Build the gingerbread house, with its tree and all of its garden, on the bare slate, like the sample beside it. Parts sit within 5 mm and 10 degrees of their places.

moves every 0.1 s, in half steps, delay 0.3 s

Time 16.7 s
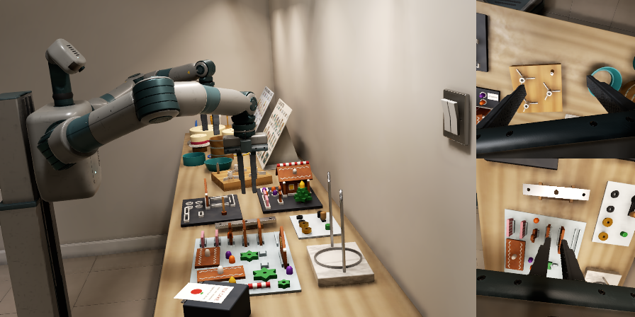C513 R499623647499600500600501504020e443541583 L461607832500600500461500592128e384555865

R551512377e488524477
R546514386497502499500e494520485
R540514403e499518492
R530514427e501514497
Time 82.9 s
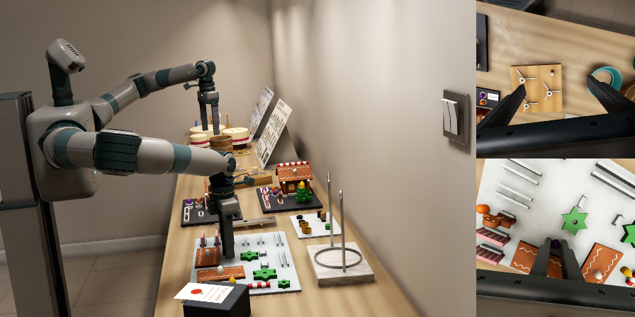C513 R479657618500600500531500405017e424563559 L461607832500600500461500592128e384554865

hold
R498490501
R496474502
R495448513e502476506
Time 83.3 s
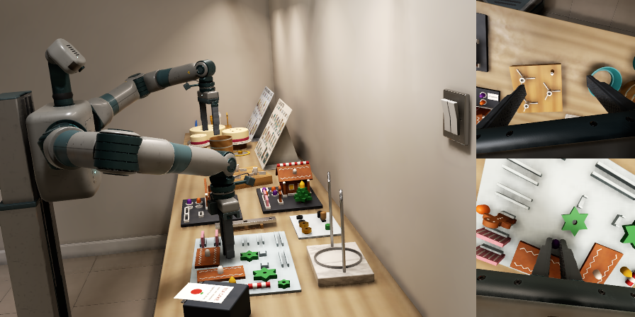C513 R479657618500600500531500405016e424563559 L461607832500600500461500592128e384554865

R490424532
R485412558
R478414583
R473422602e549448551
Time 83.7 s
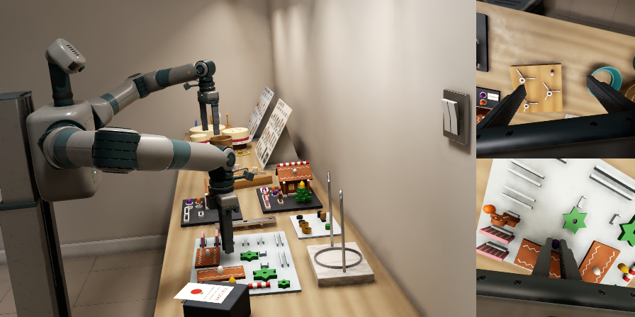C513 R478650620500600500531500405016e423560559 L461607832500600500461500592128e384554865

R470434614
R468444621
R465454625
R466462627e567452589
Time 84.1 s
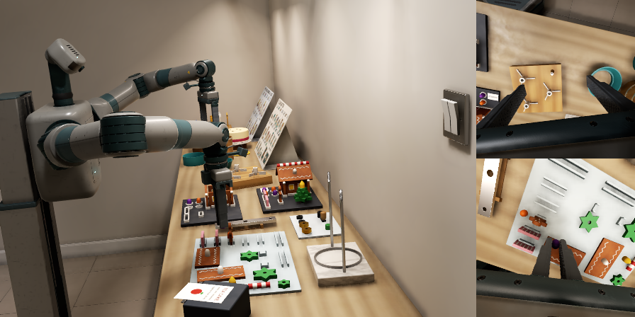C513 R475636637500600500531500405016e430552566 L461607832500600500461500592128e384554865

R465468629
R465474629
R466480631
R466486631e562468617
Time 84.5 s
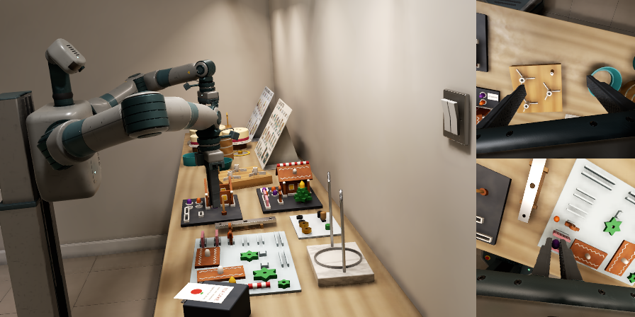C513 R469629659500600499531499405016e442543581 L461607832500600500461500592128e384555865

R466492631e556470624
R464496632502498499500e551476628
R464502632e546486632
R465508629e543494634
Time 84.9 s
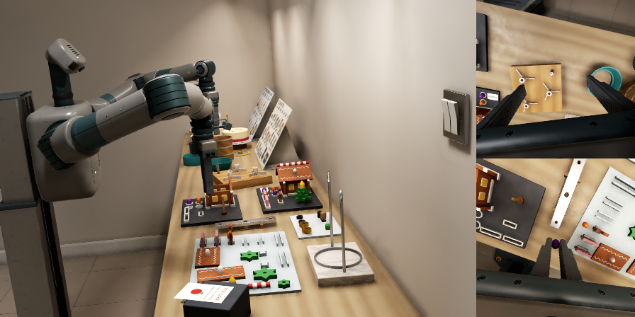C513 R463627682500600499531499405016e452537601 L461607832500600500461500592128e384554865

R465516629e537502636
R466526627e532510634
R465536625e526520636
R469548619e522530632
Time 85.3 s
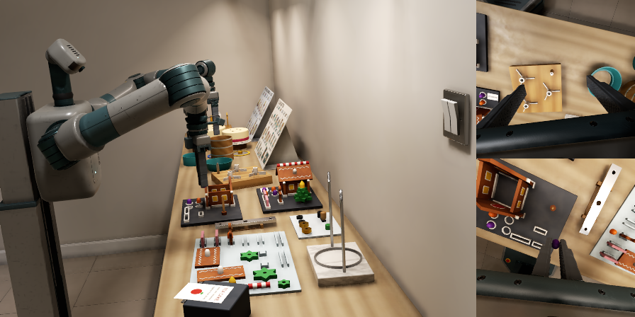C513 R458628705500600499532499405016e460534624 L461607833500600500461500592128e384554865

R472564609502498499500e519544624
R476574588e515552604
R482578562e513556577
R489566535e510548550
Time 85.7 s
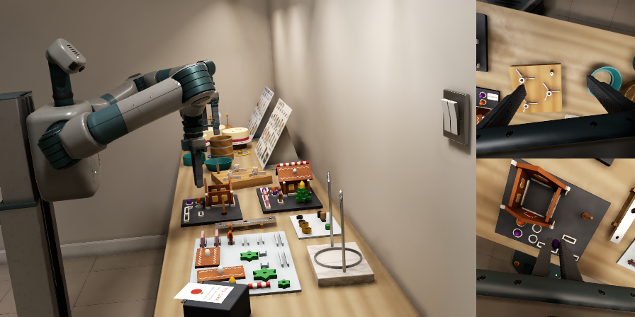C513 R452638728500600499532499405016e464538648 L461607833500600500461500592128e384554865

R494550516e508536525
R495530504
hold
hold
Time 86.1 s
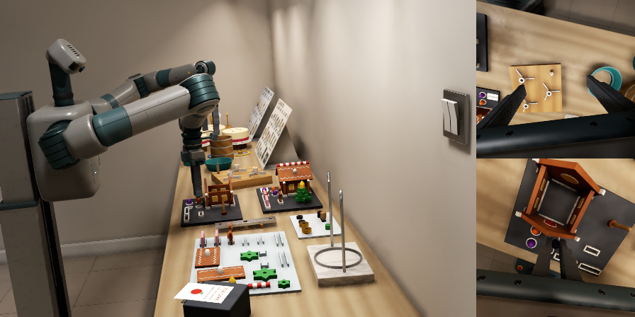C513 R450648735500600500533500406016e466546659 L461607833500600500461500592128e384554864

hold
R499498498
hold
hold
hold
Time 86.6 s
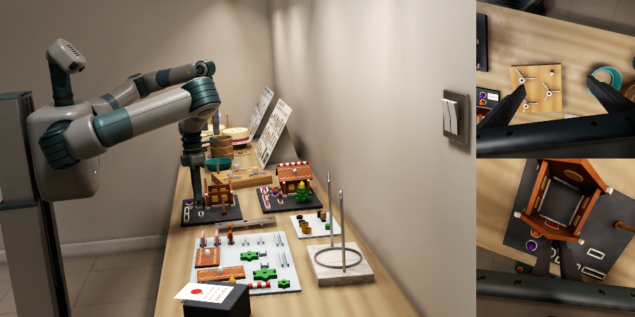C513 R450650735500600500533500406016e466548659 L461607833500600500461500592128e384554864

hold
R500498496
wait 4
R497508499
R497518499
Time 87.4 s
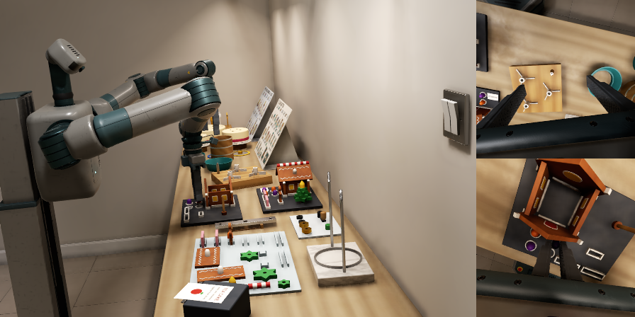C513 R450650735500600500533500406016e466548659 L461607833500600500461500592128e384554864

R497524499501500502500
R497522499
R497518499
R497514497
R497510499
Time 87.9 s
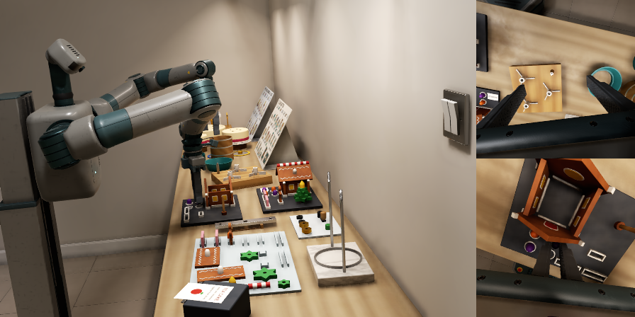C513 R450653735500600500533500406016e467550659 L461607833500600500461500592128e384554864

R499504498
R499500498
hold
hold
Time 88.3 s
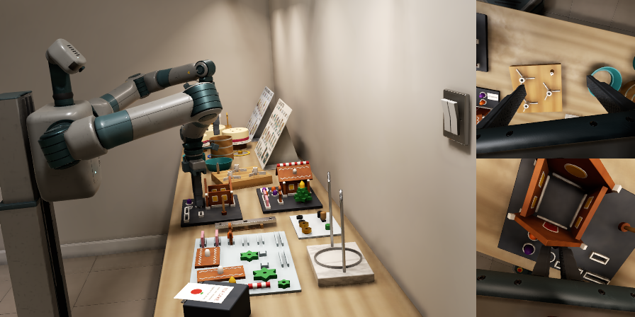C513 R450656735499600500533500406016e467552660 L461607833500600500461500592128e384554864

R499500498499500498515
hold
hold
hold
R497488497
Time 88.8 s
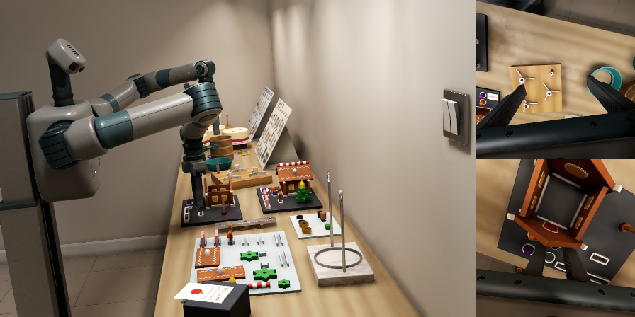C513 R450656735500600500533500405031e467552660 L461607833500600500461500592128e384554864

R497472499
R496454491500498500500
R495440478500496500500
R493438453501490502500
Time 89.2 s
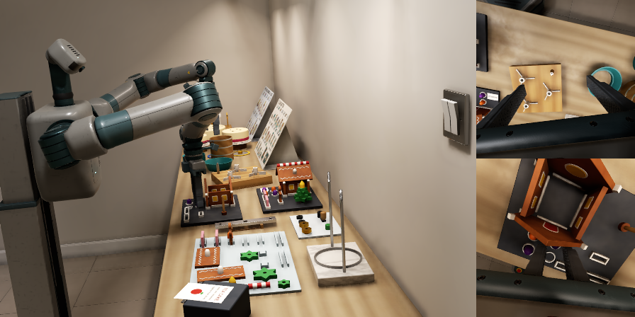C513 R450654735500600500533500406031e467551660 L461607833500600500461500592128e384554864

R491444421501482502500e494460418
R490456394500476500500
R492468378500472500500
R501478372500468500500
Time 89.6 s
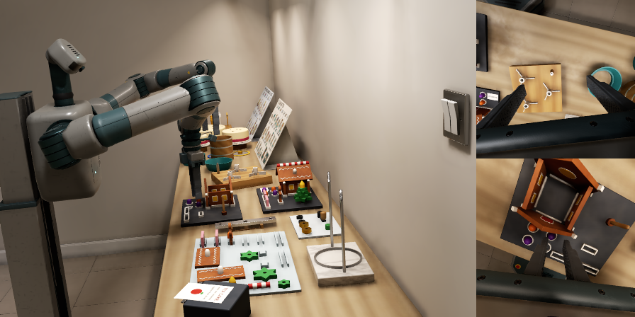C513 R449645728500600500538500407031e466544651 L461607833500600500461500592128e384554865

R510486372498468501500
R519492373498468501500e475504372
R527498376498468501500e469508374
R536500379498466501500e465516374
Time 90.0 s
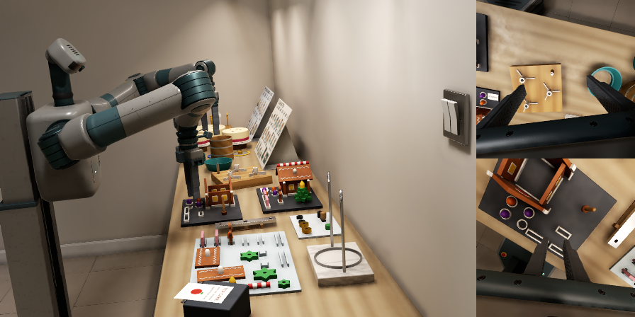C513 R450640707500600501554500416031e463541629 L461607832500600500461500592128e384554865

R546502381498466501500e460520378
R556506384498468501500e458524388
R562508390500468500500e455524397
R571512395500468500500
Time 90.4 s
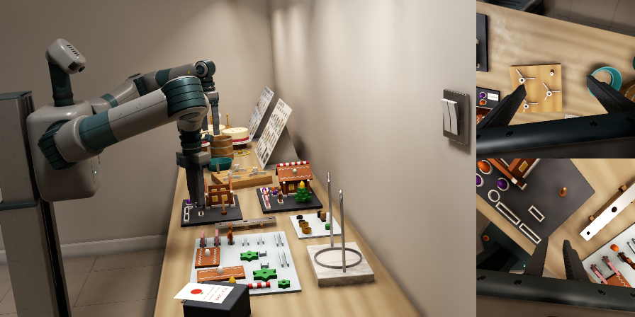C513 R456640686500600500570500428031e457543606 L461607833500600500461500592128e384555865

R578514401499468498500
R576518412499472498500
R570518428499476498500
R554516447499482498500
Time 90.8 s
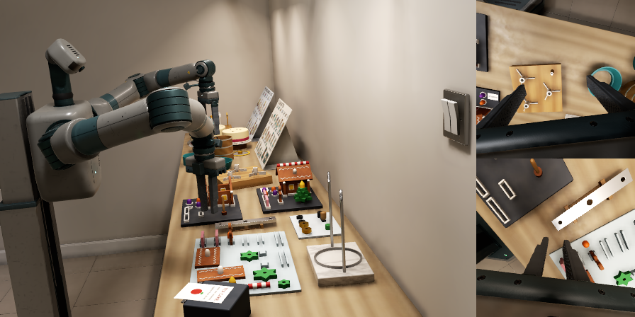C513 R468642668499600500582501443031e449548589 L461607832500600500461500592128e384555865

R536514466499488498500
R520510481
hold
hold
